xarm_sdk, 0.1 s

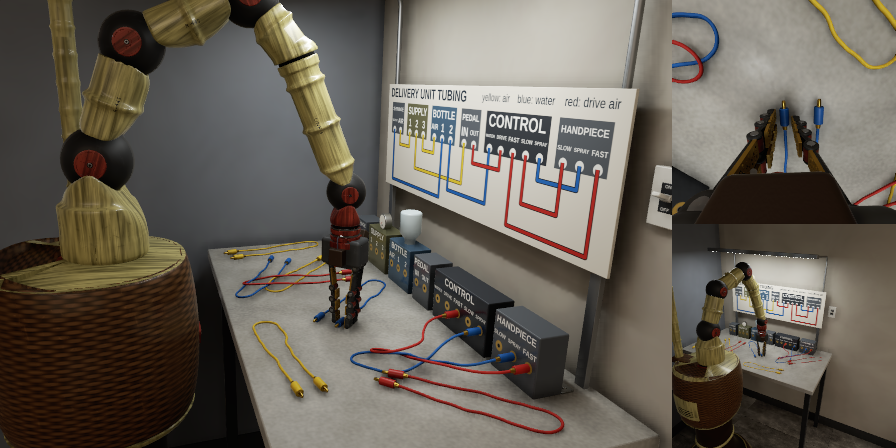R 507 -69 22, 0 0 -100, -69 72 0, 24. Base. Camera 128 -1084 516, 32 91 -26, 94 -33 2
arm.set_servo_cartesian([507.2, -69.1, 21.7, 179.9, 0.0, -136.4])
arm.set_gripper_position(155)
base.move(0.0, 0.0, 0.0)

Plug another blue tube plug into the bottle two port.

arm.set_servo_cartesian([507.2, -69.2, 21.8, 180.0, 0.1, -136.4])
arm.set_gripper_position(1)
